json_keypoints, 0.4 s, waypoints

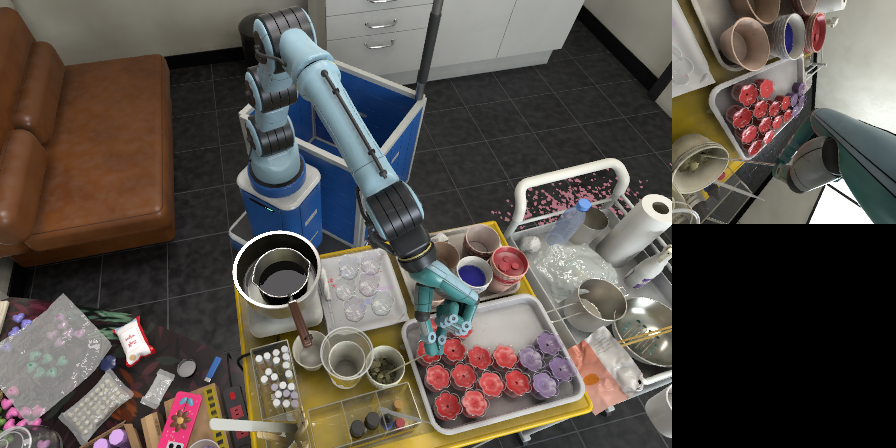R 674 712 1036, 74 36 -57, -63 68 -38, 0, tips 18 47 147, 20 61 149, 7 54 74, -12 51 67, -26 50 61. Camera 979 690 1784, -48 -29 -83, -53 85 0
{"arm": {"points": [585.2, 668.2, 1104.2, 679.8, 705.0, 1039.6, 667.3, 718.6, 1031.9], "thumb": [18.2, 46.9, 147.3], "index": [20.1, 60.6, 149.2], "middle": [7.4, 53.9, 74.4], "ring": [-11.9, 50.9, 66.6], "little": [-26.2, 49.8, 60.7]}}

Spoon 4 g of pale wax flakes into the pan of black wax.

{"arm": {"points": [572.0, 677.8, 1092.8, 671.0, 710.0, 1032.4, 659.0, 722.9, 1022.9], "thumb": [21.1, 64.5, 140.6], "index": [22.0, 48.5, 144.8], "middle": [7.5, 53.1, 75.1], "ring": [-12.0, 51.1, 66.3], "little": [-25.3, 48.9, 60.4]}}
